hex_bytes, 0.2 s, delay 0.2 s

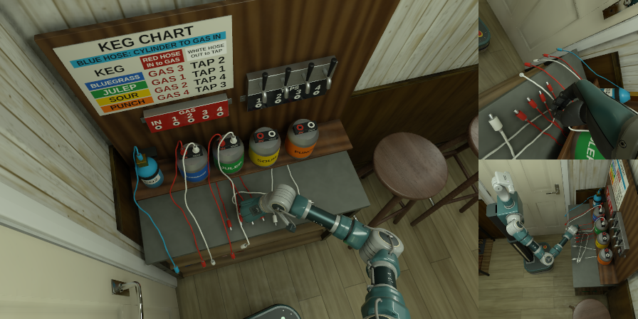R 48 1180 343, -1 91 41, -87 19 -45, 0, tips 15 42 124, 24 50 125, 7 50 125, -10 40 62, -21 39 56. Base. Camera 2057, 0 91 42, 100 0 0

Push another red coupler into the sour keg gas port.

8027F88067CF86681CFFF8007BE80D8088418178058448067F48028167F97FF810800800800
